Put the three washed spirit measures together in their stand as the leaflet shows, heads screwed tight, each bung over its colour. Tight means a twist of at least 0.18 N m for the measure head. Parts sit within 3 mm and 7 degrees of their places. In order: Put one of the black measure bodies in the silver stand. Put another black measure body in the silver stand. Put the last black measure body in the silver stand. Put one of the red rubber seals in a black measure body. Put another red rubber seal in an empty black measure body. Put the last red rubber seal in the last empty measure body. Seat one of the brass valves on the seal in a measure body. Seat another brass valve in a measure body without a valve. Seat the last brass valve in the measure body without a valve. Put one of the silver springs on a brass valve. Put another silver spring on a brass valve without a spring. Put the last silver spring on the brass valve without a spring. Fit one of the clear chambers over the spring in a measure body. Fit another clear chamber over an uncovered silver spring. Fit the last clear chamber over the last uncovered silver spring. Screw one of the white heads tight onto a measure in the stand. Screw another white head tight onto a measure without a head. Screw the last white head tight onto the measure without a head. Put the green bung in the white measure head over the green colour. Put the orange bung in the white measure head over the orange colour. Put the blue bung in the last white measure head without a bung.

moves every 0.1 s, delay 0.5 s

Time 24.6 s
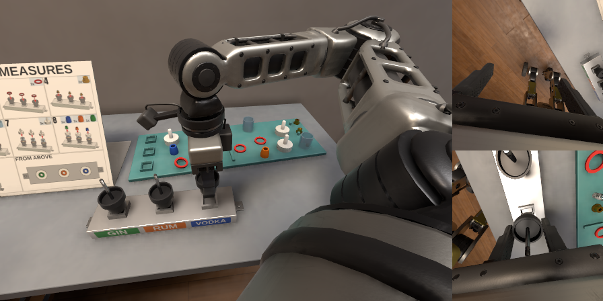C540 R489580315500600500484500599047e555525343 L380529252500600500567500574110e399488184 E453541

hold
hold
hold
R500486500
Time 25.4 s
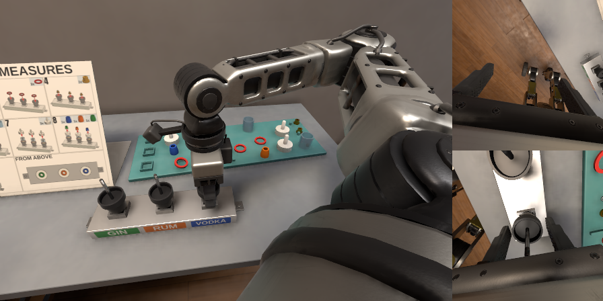C540 R488584315500600500484500599060e555526343 L380529252500600500567500574110e399488184 E453541

R535504549
R526508558
R516509563
R510513564
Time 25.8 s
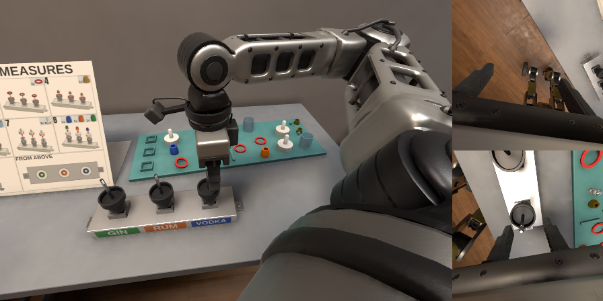C540 R494573320500600500484500599051e563525340 L380529252500600500567500574110e399488184 E453541

R507519561
R505533548
R503545532
R501542516
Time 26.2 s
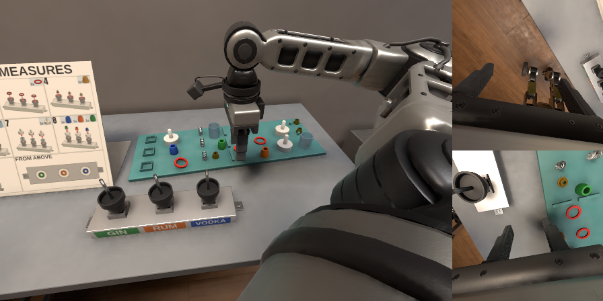C540 R506576344500600499484501599051e576530333 L380529252500600500567500574110e399488184 E453541

R500530505e497500502
R499515500
R499505500
hold
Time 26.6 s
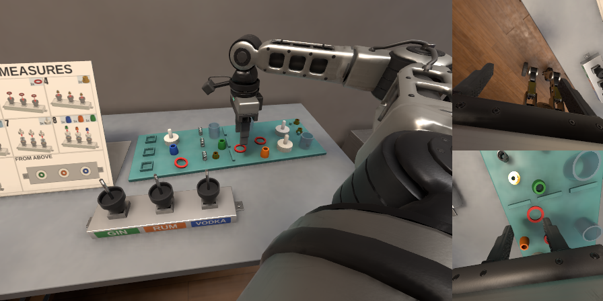C540 R508589365500600499484501599051e574531335 L380529252500600500567500574110e399488184 E453541

hold
R500500500500500500476
hold
hold
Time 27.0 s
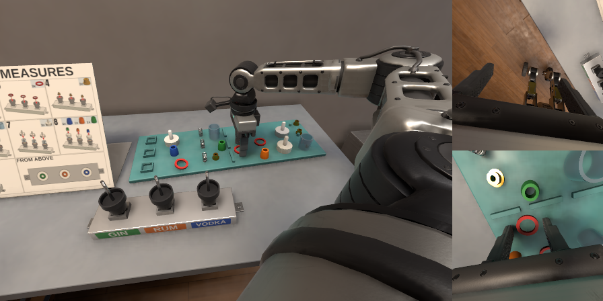C540 R508598366500600500484500599051e573533335 L380530252500600500568500574110e399488184 E453541

hold
R499498500
R499487500
R497474498
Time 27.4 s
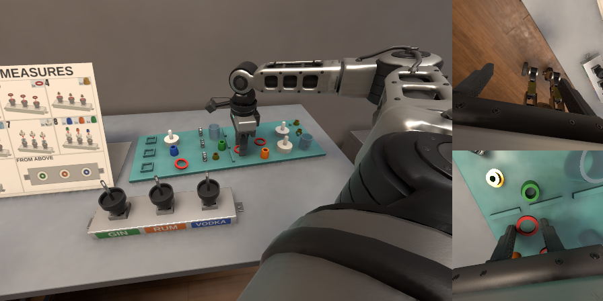C540 R508598366500600500484500599027e573533335 L380530252500600500567500574110e399488184 E453541

R489462490
R478456481
R466463472e479489510
R458475465e471487514
